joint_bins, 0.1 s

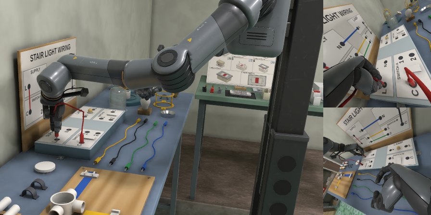R joints -11 53 -30 129 68 -40 60, 376 -76 1003, -30 87 -39, 88 9 -46, 11, tips 17 27 108, 26 65 109, 6 44 75, -13 40 66. L joints 35 34 -34 71 75 -57 -49, 640 175 934, 4 -4 -100, -45 89 -5, 1, tips 17 -37 123, 24 -56 125, 6 -53 124, -14 -43 56. Torso joints 832. Base. Camera 194 1232 1366, 10 -95 -30, -99 -12 6

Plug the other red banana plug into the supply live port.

128 128 128 128 128 128 128 29 128 128 128 128 128 128 128 128 128 128 128 128 128 128 128 128 128 128 128 0 129 126 128 128 129 128 128 128 128 128 128 128 128 128 128 128
